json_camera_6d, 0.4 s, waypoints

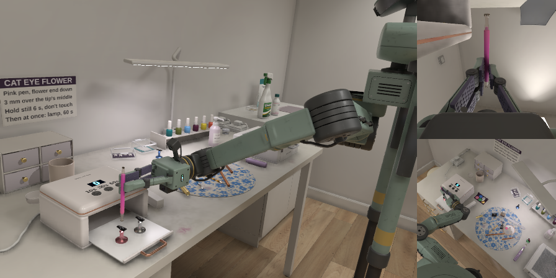R -175 99 725, -68 15 -72, 73 25 -63, 8. Base. Camera 458, 9 -96 -28
{"arm": {"position": [-0.175, 0.099, 0.725], "rotation": [-0.090, 0.956, 0.279, 0.731, 0.254, -0.633], "gripper": 0.008}, "base": [0.000, 0.000, 0.000]}

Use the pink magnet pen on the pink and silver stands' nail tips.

{"arm": {"position": [-0.154, 0.090, 0.709], "rotation": [0.147, 0.909, 0.389, 0.848, 0.086, -0.522], "gripper": 0.006}, "base": [0.000, 0.000, 0.000]}
